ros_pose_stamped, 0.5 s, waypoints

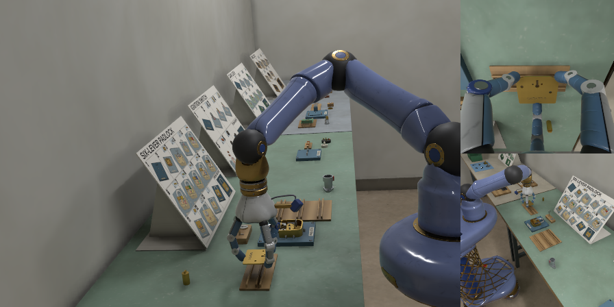R 451 -134 53, 0 0 -100, 80 60 0, 66, tips 0 -40 147, 35 20 146, -36 21 146. Base. Camera 707 1006 617, -18 -95 -27, -97 21 -10
pose: {position: {x: 0.4506, y: -0.1339, z: 0.0526}, orientation: {x: -0.445, y: -0.895, z: -0.001, w: 0.001}}
gripper: {position: 0.0657}
thumb: {thumb_x: 0.0000, thumb_y: -0.0405, thumb_z: 0.1466}
index: {index_x: 0.0355, index_y: 0.0200, index_z: 0.1462}
middle: {middle_x: -0.0358, middle_y: 0.0207, middle_z: 0.1465}
base: {forward: 0.0000, left: 0.0000, turn_left: 0.000}

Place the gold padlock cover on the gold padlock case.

pose: {position: {x: 0.3489, y: -0.2684, z: 0.0604}, orientation: {x: -0.449, y: -0.893, z: 0.001, w: 0.002}}
gripper: {position: 0.0508}
thumb: {thumb_x: 0.0000, thumb_y: -0.0317, thumb_z: 0.1449}
index: {index_x: 0.0242, index_y: 0.0137, index_z: 0.1436}
middle: {middle_x: -0.0241, middle_y: 0.0132, middle_z: 0.1437}
base: {forward: 0.0001, left: 0.0001, turn_left: 0.000}
